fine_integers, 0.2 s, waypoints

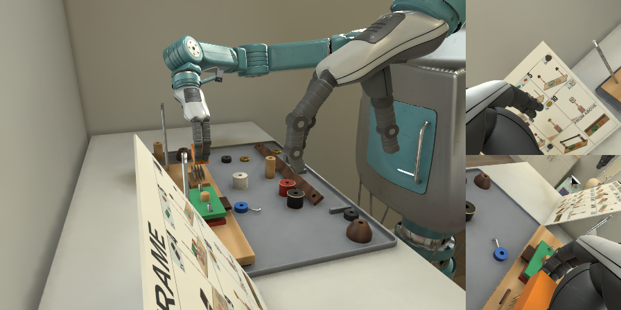R 584 -99 119, 0 0 -100, 4 100 0, 53, tips 15 12 124, 21 80 125, 4 80 125. L 502 306 257, 0 0 -100, -100 0 0, 96, tips 15 12 123, 21 -106 124, 4 -106 125. Base. Camera 709 595 384, -26 -89 -37, -96 28 -1
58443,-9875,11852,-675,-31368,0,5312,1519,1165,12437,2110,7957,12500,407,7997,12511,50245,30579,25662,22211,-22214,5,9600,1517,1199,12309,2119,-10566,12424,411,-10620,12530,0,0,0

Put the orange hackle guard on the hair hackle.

58887,-10621,10480,-29,-31369,20,3812,1614,2222,12347,2095,7348,12443,409,7579,12439,50243,30580,25660,22206,-22215,4,9600,1517,1199,12309,2119,-10566,12424,411,-10620,12530,-10,0,0
